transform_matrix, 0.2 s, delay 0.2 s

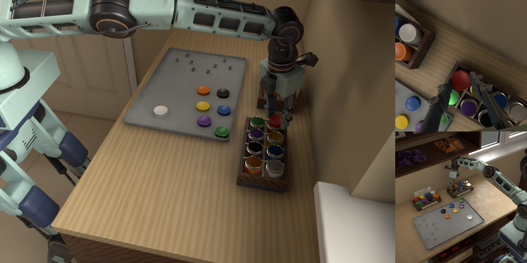R 777 75 96, 17 13 -98, 65 -76 1, 45. Base. Camera 613 -589 637, -7 72 -69, 99 12 3
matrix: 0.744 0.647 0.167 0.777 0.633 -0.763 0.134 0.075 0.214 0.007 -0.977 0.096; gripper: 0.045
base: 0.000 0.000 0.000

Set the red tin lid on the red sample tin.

matrix: 0.745 0.646 0.168 0.776 0.632 -0.763 0.134 0.075 0.215 0.006 -0.977 0.088; gripper: 0.035
